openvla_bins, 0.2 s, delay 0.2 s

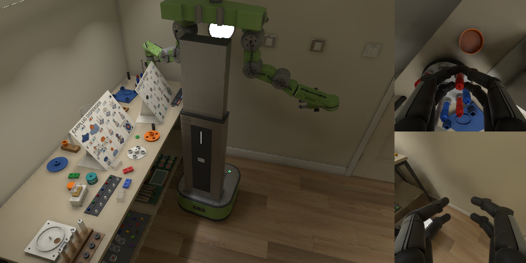R 694 -186 1751, -21 -11 97, 97 -18 19, 40, tips 18 -28 147, 18 28 146, -18 28 146, -18 -28 147. L -364 -448 2201, 1 76 64, 50 55 -67, 0, tips 18 8 146, 18 -6 145, -18 -17 147, -18 15 147. Base. Camera 1150, -1 -77 -64

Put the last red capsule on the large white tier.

128 128 128 128 128 128 82 128 128 128 128 128 128 128 128 128 128 128 128 128 129 128 128 128 128 42 128 137 129 128 118 129 128 122 130 128 135 130 128 128 128
